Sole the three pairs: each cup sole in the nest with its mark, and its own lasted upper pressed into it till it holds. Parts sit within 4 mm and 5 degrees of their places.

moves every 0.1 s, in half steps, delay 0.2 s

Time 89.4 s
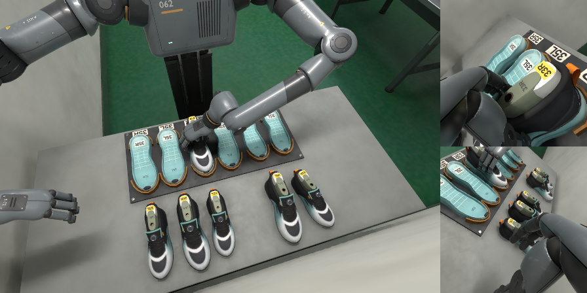C560 R397637283486599497597514519073t517502623i528591625m506591625r483591621e367588360 L478679359501600499597499525051t516488623i526421624m506420624r485421621e580598385

L504498501
L504490501t504458488r500506499
R500498500 L501484503i498523495e501486496
L499482502
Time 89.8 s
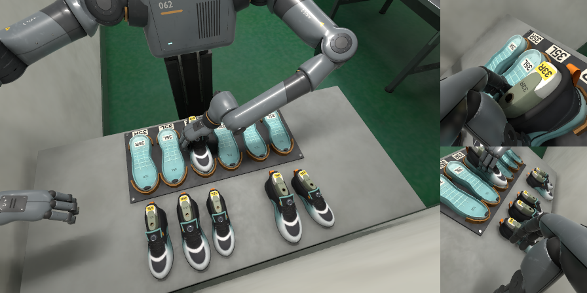C560 R396638282486599497597514519073t517502623i528591625m506591625r483591621e366588360 L479679359502600500597498525051t517488623i527421624m506420624r485421621e580598385

Lt504459488
hold
hold
hold
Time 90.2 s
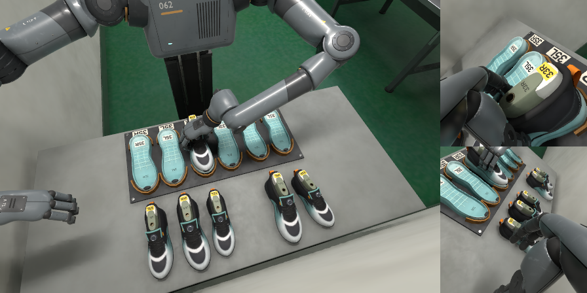C560 R396637282486599497597514519073t517502623i528591625m506591625r483591621e366588360 L479677359501600500597499524051t517488623i526421624m506420624r485421621e580596385

Lt504460489i498522496r500505500
hold
L501494503
hold
hold
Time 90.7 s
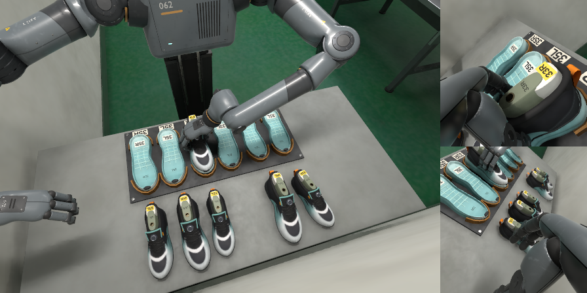C560 R396637282486599497597514519073t517502623i528591625m506591625r483591621e366588360 L479677359501600500597499524051t517488623i527420625m506420624r485421621e581596385

hold
L500506500t503464491i498520496m500512498
L500516500t502473495i499515498m500508499r500504500
Lt501491499i500505499m500503499r500501500
L501500503t500501500i500499500m500500499r500499500
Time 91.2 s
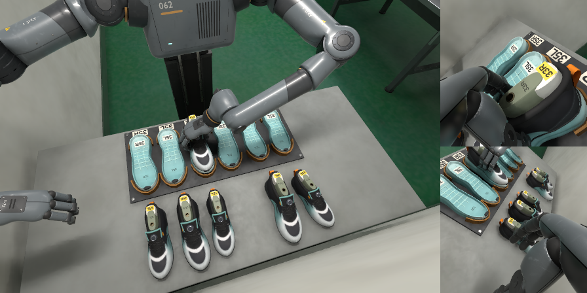C560 R396638282486599497597514519073t517502623i528591625m506591625r483591621e366588360 L479678359501600500597499525051t517488623i527420625m506420624r485421621e580597385

L501496503t500501500m500499500
Lt500501500i500498500m500498500r500498500
Lt500501500i500498500m500498500r500497500
L500498500t500505500i501495500m500495500r499494500
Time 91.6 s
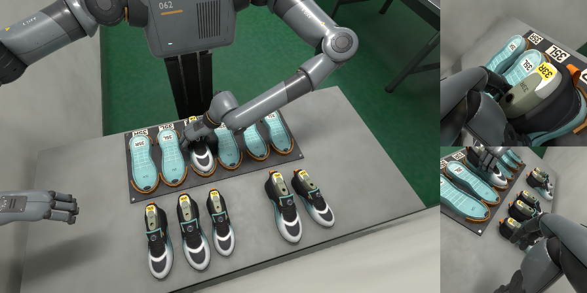C560 R396638282486599497597514519073t517502623i528591625m506591625r483591621e366588360 L479679359501600500597499524056t517490623i527419625m506418624r484420621e580597385

L500498500t500505500i501494500m500494500
Lt500503500i500497500m500497500
L500494500t501500500
L500468500t500499500i500501500m500501500
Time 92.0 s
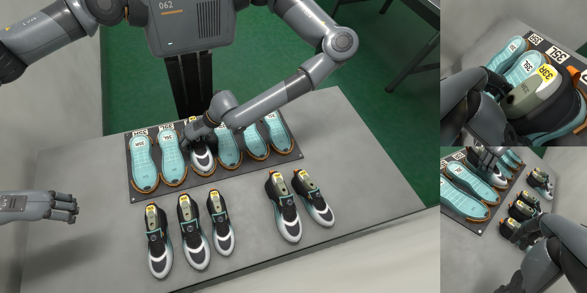C560 R396637282486599497597514519073t517502623i528591625m506591625r483591621e366588360 L479678359501600500597499524065t516495624i527413625m506413624r484414621e580597385

L503436499t500499500r500499500
L516416490e521448507
L532412481t500501500i500499500m500499500r500498500e528444518
L554430463498500499500e534456532
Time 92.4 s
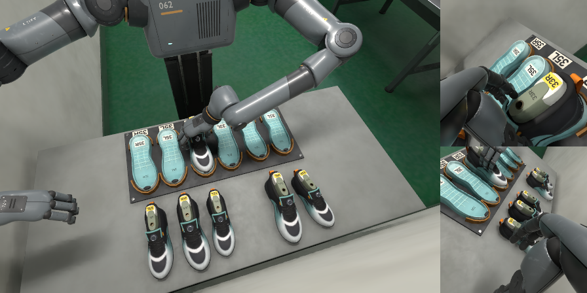C560 R396638282486599497597514519073t517502623i528591625m506591625r483591621e366588360 L479671359501600500597499524064t517494623i527413625m506413624r484414621e582594385

L573454450t500502500i500498500m500498500r500498500
L584480441498500499500
L588496438t500502500i500498500m500498500r500498500
L589508439498500499500
